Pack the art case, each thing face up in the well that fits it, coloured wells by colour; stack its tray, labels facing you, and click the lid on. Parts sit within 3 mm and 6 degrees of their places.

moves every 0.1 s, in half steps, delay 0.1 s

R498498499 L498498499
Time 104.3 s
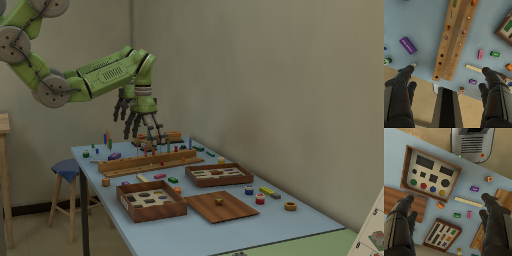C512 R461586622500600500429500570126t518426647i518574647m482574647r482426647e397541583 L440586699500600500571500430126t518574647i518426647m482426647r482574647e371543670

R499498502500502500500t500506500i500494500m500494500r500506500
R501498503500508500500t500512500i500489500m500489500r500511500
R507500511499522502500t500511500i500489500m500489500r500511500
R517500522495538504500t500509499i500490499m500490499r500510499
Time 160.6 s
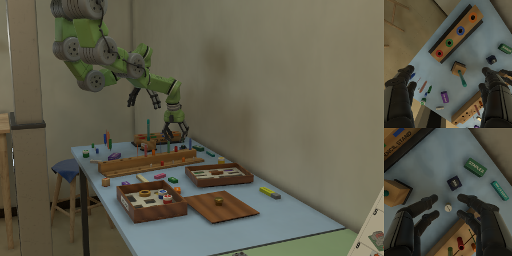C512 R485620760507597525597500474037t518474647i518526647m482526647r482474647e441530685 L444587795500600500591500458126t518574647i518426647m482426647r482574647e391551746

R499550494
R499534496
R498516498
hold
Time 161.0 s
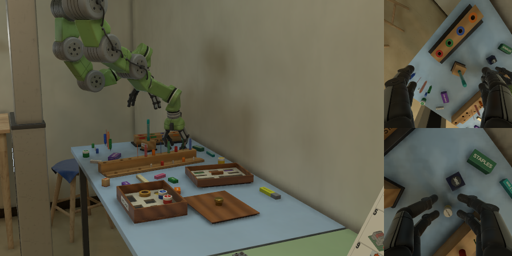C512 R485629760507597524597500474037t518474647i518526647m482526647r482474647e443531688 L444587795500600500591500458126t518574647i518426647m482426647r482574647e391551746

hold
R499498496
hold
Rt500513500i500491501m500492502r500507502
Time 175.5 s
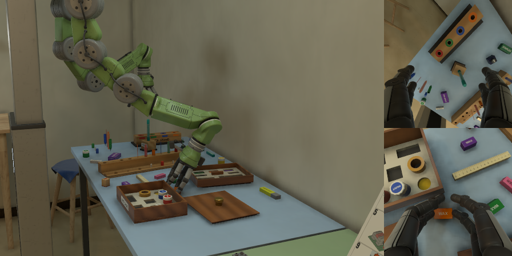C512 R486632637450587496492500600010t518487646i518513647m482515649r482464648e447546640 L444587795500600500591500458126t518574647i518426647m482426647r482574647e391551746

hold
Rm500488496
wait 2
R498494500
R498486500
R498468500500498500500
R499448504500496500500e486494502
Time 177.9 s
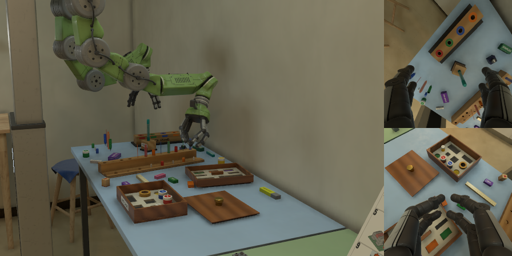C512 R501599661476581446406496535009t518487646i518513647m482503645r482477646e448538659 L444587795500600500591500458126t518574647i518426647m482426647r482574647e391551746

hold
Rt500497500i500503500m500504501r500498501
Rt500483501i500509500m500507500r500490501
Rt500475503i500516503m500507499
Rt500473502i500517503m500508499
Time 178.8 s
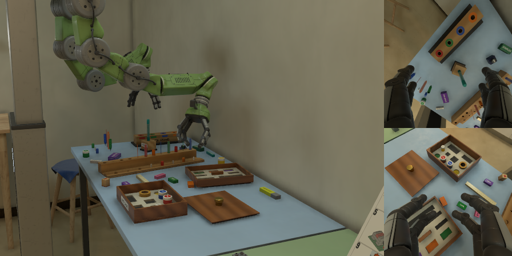C512 R501599661476581446407496535089t518438646i518542650m482520646r482468647e448538659 L444587795500600500591500458126t518574647i518426647m482426647r482574647e391551746

Rt500485496i500518498m500512501
Rt500491498i500518497
Rt500492498i500518496m500505500
Rt500492498i500517495
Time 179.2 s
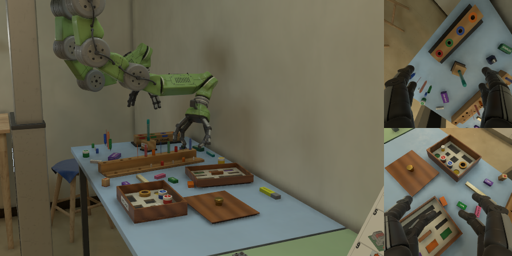C512 R501599661476581446407496535123t518423642i518561648m482531647r482468647e448538659 L444587795500600500591500458126t518574647i518426647m482426647r482574647e391551746

Rt500492498i500517494
Rt500492497i500517493m500501500
R497500495502504498500t500492496i500515493
R497498493507510497500t500491495i500512494
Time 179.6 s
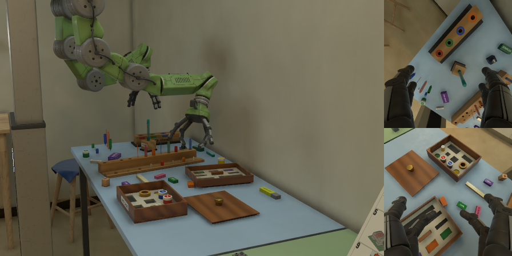C512 R501599661476581447407496536126t518411638i518584640m482532647r482468647e448538658 L444587795500600500591500458126t518574647i518426647m482426647r482574647e391551746

R496498487518524491500t500492495i500509495e492488476 Le502502502
R493498481527538484500t500493495i500507496e480488462
R490502474532550477500t500494495i500506496e463500452 Le502500500
R488510472535558471500t500497497i500505497
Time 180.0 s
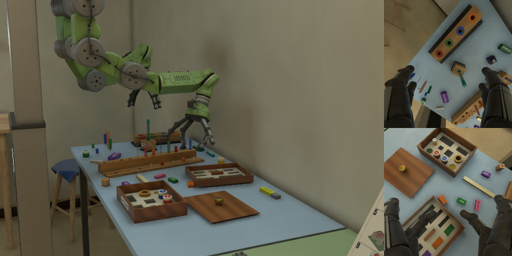C512 R500599659474590464416497554126t518402633i518594635m482533647r482468647e443537651 L444587795500600500591500458126t518574647i518426647m482426647r482574647e391551746

R486530472534560465500t500499499i500505497
R484550473530560460500t500501501
R484570475525560459500i500502499
R486580475521560457500i500501499
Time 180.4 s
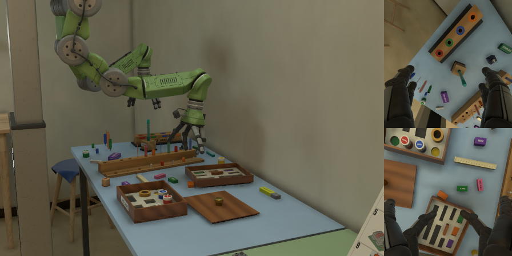C512 R498607654491600496448499585126t518400631i518599632m482533647r482468647e425545642 L444587795500600500591500458126t518574647i518426647m482426647r482574647e391551746

R487578478515554458500
R489568482508546463500
R492544489504530476500t500501500
R493522495502514486500
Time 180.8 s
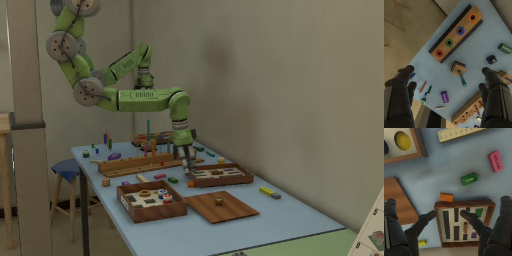C512 R496623650518598504482499598126t518401632i518600631m482533647r482468647e409549639 L444587795500600500591500458126t518574647i518426647m482426647r482574647e391551746

R496508497
R498504500498502498500t500501500
hold
R498500500500500500500
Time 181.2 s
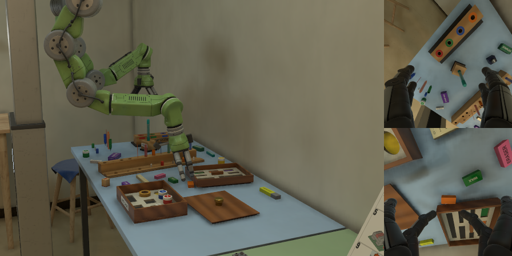C512 R496624650522597503487500599126t518403632i518600631m482533647r482468647e407550639 L444587795500600500591500458126t518574647i518426647m482426647r482574647e391551746

Rt500501501
hold
Rt500501501
R498508500
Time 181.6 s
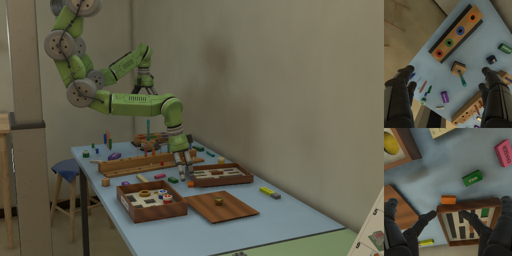C512 R496624650522597503486500599126t518403633i518600631m482533647r482468647e407550639 L444587795500600500591500458126t518574647i518426647m482426647r482574647e391551746

R498518500
R498538502
R496552501
R498542500
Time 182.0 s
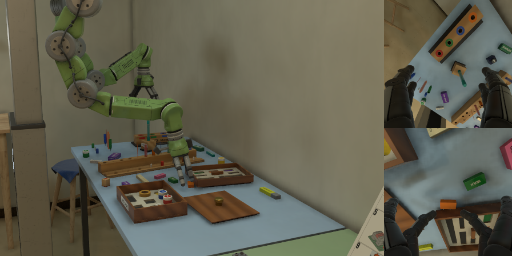C512 R496632650522597503486500599126t518404633i518600631m482533647r482468647e408551639 L444587795500600500591500458126t518574647i518426647m482426647r482574647e391551746

R498526500
Rt500499500
R498502500
Rt500499499
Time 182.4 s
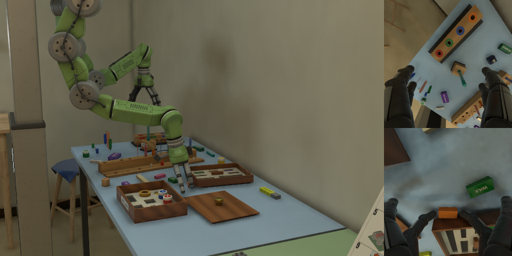C512 R496636650522597503486500599126t518403633i518600631m482533647r482468647e409551639 L444587795500600500591500458126t518574647i518426647m482426647r482574647e391551746

Rt500498499
Rt500512508m500490500r500510500
Rt500501501
Rt500497497m500489500r500511500
Rt500493495m500489500r500511500
